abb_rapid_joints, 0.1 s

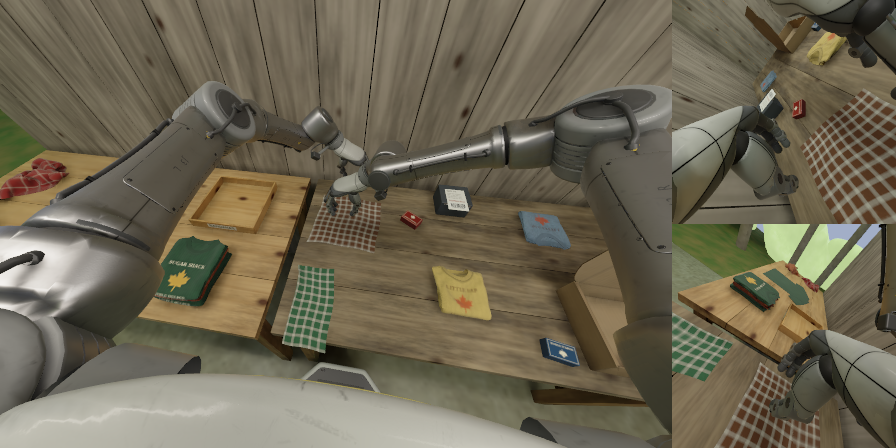R joints 89 34 -102 98 99 -24 -12, 607 61 178, 0 0 -100, 8 100 0, 43, tips 14 21 134, 25 80 136, 7 80 136, -11 81 131. L joints 89 26 -132 47 12 43 63, 789 48 179, 24 -2 -97, 8 100 -1, 43, tips 14 -21 134, 25 -81 135, 7 -81 135, -11 -81 132. Torso joints 829. Base. Head 9 52. Camera 132 12 721, 61 9 -79, 15 -99 0
T_ROB_R: MoveAbsJ [89.3,34.0,-101.8,97.7,98.6,-24.3,-11.7], vmax, fine, tool0;
T_ROB_R: g_MoveTo 43.2;
T_ROB_R: Set_thumb [13.7,21.0,134.1];
T_ROB_R: Set_index [24.9,80.3,135.5];
T_ROB_R: Set_middle [6.6,80.5,135.5];
T_ROB_R: Set_ring [-11.5,81.0,131.4];
T_ROB_L: MoveAbsJ [88.9,26.4,-131.6,46.6,12.0,42.6,63.2], vmax, fine, tool0;
T_ROB_L: g_MoveTo 43.3;
T_ROB_L: Set_thumb [13.8,-21.3,134.0];
T_ROB_L: Set_index [24.9,-80.9,135.2];
T_ROB_L: Set_middle [6.7,-80.6,135.5];
T_ROB_L: Set_ring [-11.5,-81.1,131.5];
Set_torso [829.5];
Set_base [0.0,0.0,0.0];
Set_head [8.6,51.6];

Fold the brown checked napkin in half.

T_ROB_R: MoveAbsJ [89.4,34.1,-101.5,97.9,98.4,-24.6,-11.4], vmax, fine, tool0;
T_ROB_R: g_MoveTo 42.9;
T_ROB_R: Set_thumb [14.0,21.3,134.2];
T_ROB_R: Set_index [24.9,79.8,135.5];
T_ROB_R: Set_ring [-11.4,81.1,131.4];
T_ROB_L: MoveAbsJ [89.1,26.7,-131.4,46.9,11.6,42.6,63.5], vmax, fine, tool0;
T_ROB_L: Set_thumb [14.1,-21.6,134.1];
T_ROB_L: Set_middle [6.7,-80.4,135.4];
T_ROB_L: Set_ring [-11.4,-80.3,131.5];
Set_torso [802.7];
